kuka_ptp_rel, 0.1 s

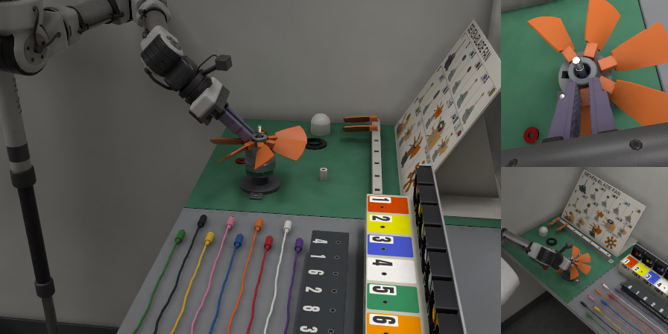R joints -73 96 95 143 -44 -73 96, 695 20 937, 71 5 -70, 7 -100 0, 11. Torso joints 627. Base. Camera 909 -1207 1437, -15 90 -42, 99 16 -1

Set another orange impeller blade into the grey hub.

PTP_REL {A1 2.49, A2 -0.20, A3 -0.12, A4 -0.55, A5 -0.24, A6 -4.22, A7 -4.02}
GRIP(0.4)
